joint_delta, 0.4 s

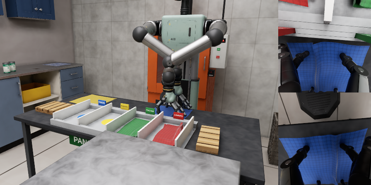R joints 85 -3 -124 102 -58 -12 106, 352 33 11, 0 0 -100, 5 100 0, 85, tips 0 -52 145, 23 103 129, 0 50 146, -23 102 130. L joints 82 7 -117 74 -61 0 -114, 535 35 12, 0 0 -100, -5 -100 0, 84, tips 0 52 145, 23 -100 132, 0 -50 146, -23 -102 129. Torso joints 818. Base. Camera 1717 366 460, -89 -39 -25, -40 92 1

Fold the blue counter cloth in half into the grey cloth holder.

R502495490496511502501501t500500499i500500500m500500500r500501499 L496498497494504500497501t500500500i500496496m500499500r500499499 B500500500
